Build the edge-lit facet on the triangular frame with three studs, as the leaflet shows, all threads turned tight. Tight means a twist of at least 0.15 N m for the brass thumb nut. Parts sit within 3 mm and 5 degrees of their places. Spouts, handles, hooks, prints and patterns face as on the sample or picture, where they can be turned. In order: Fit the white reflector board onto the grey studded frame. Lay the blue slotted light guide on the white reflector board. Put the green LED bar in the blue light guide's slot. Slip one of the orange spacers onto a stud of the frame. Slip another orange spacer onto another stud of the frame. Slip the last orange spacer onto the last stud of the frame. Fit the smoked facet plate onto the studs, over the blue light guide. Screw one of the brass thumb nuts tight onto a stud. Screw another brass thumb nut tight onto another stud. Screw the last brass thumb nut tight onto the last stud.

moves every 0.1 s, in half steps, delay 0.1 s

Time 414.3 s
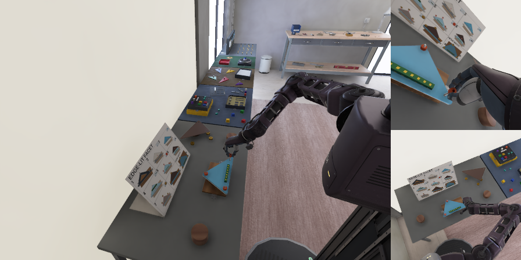C536 R540667424500600500410500544008t513528605i520548606m506550605r491536547l482535543e612590450

R501514502
R500514503
R500512503
R501514502
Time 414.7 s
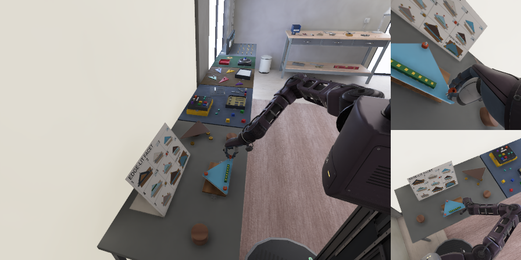C536 R540669424500600500410500544008t513528605i520548606m506550605r491536547l482535543e612591450

R501514502
R501514502
R501514502
R501514502
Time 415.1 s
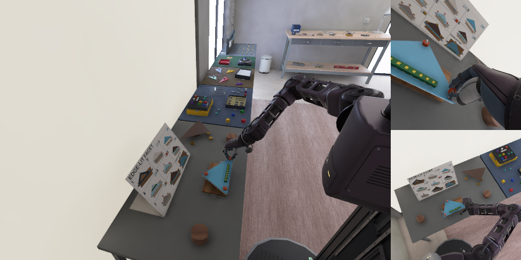C536 R540671424500600500410500544008t513528605i520548606m506550605r491536547l482535543e611593449

R501512504
R501508504
hold
R501504502
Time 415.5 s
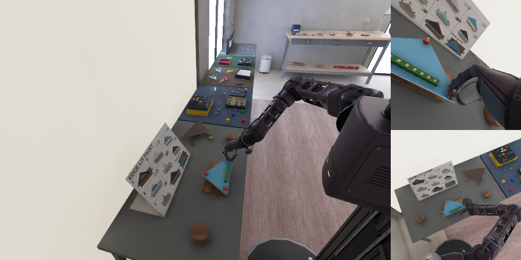C536 R540673424500600500410500544008t513528605i520547606m506550605r491536547l482535543e611594449

hold
hold
hold
hold
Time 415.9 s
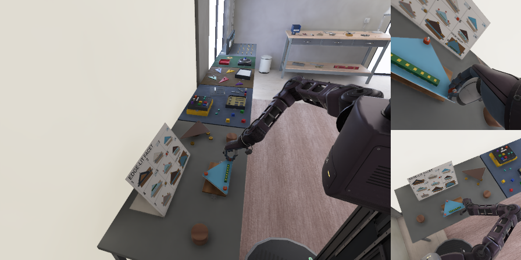C536 R540673424500600500410500544008t513528605i520547606m506550605r491536547l482535543e611594449

hold
R501502502
hold
R501502502
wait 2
R501502502t501509497i499496498m500496498
R501500502t499500500i500499500m500499500
Rt500498500i500502500m500502500
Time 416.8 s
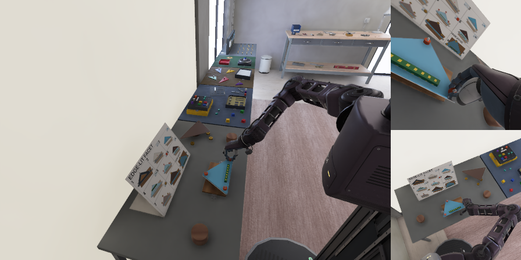C536 R540673424500600500410500544009t513528605i521548606m506551605r491536547l482535543e611594449

R500500503t500496500i500504500m500504500
R500490503t500491499i500513499m500511499r500500501l500500501
R501476502t500489499i499515499m500513500r500499504l500500503
R501458502t500493499i499509499m500506500r500499503l501498503e487474503
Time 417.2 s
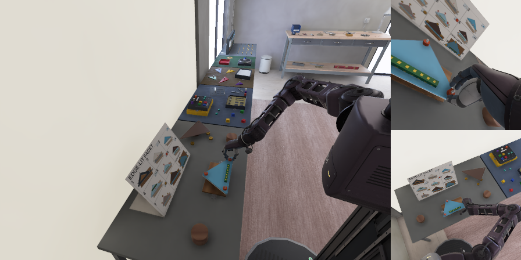C536 R540671424500600500410500544023t512521605i521556606m506558605r491536548l481535543e611593449

R501446502t500498500r500499505l501497504
R503452503502500499500i500499500r500500503l501498504
R503468503r500501503
R500486503r500500502l500500502
